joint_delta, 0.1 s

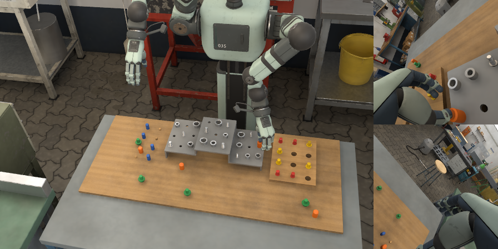R joints 169 -15 -32 103 -39 -30 9, 499 -253 1255, 0 0 -100, 100 0 0, 81, tips 13 -10 103, 18 89 104, 3 90 105, -11 90 102. L joints 120 14 42 122 65 22 41, 460 172 933, 0 -1 -100, -87 -50 0, 29, tips 11 -19 104, 20 -60 106, 6 -61 106, -9 -34 55. Torso joints 774. Base. Camera 1514 212 2103, -67 -21 -71, -23 97 -7

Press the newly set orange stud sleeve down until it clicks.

R494502503490501496505500 L480492490488496512501501t501500501i500500499m500500500r500499500 T499 B500500500
